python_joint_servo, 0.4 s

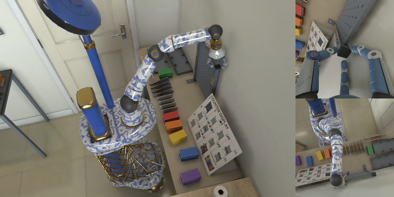R joints -30 40 -66 54 40 91 -13, 628 4 1245, 22 -3 -97, 97 -9 23, 42, tips 0 -29 147, 26 12 147, -26 13 146. Torso joints 578. Base. Camera 7 -838 2217, 12 60 -79, 95 -29 -8
arm.servo_j([-0.530, 0.703, -1.145, 0.935, 0.698, 1.589, -0.223])
arm.gripper.move(0.042)
arm.move_thumb(0.000, -0.029, 0.147)
arm.move_index(0.026, 0.012, 0.147)
arm.move_middle(-0.026, 0.013, 0.146)
torso.move(0.578)
base.move(0.000, 0.000, 0.000)

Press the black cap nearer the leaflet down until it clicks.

arm.servo_j([-0.475, 0.719, -1.123, 0.848, 0.718, 1.643, -0.202])
arm.move_thumb(0.000, -0.026, 0.147)
arm.move_index(0.024, 0.014, 0.147)
arm.move_middle(-0.023, 0.014, 0.147)
